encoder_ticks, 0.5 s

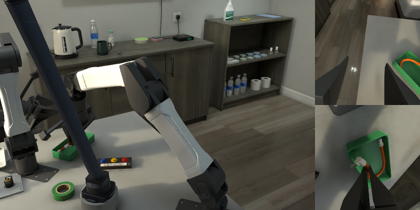R joints 76 43 63 56 103 83, 182 208 50, 29 23 -93, 12 95 28, 7. L joints -55 -3 138 52 33 74, 307 363 107, 65 -54 -54, -69 -72 -10, 75. Camera -524 -352 584, 86 30 -42, 33 -94 -1
2913,2534,2768,2689,3220,2992,7,1422,2019,3621,2637,2421,2891,75

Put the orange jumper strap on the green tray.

2927,2629,2669,2755,3331,3047,0,1422,2019,3621,2637,2421,2891,75
